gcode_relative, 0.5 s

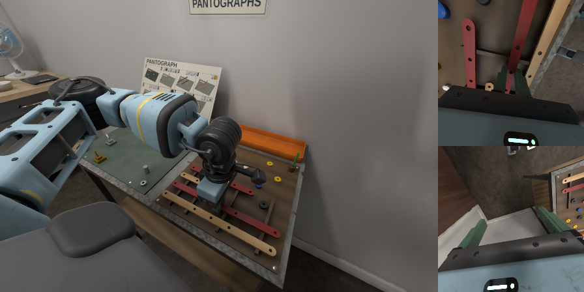R 384 -198 228, 0 0 -100, 0 100 0, 110. L 404 181 27, -1 0 -100, -99 -10 1, 18. Base. Head 34 39. Camera 210 48 414, 64 44 -63, 56 -83 0

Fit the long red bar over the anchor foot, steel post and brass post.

T2 G91 G1 X0.0 Y4.8 Z21.9 A0.3 B-0.4 C1.0 S0.0
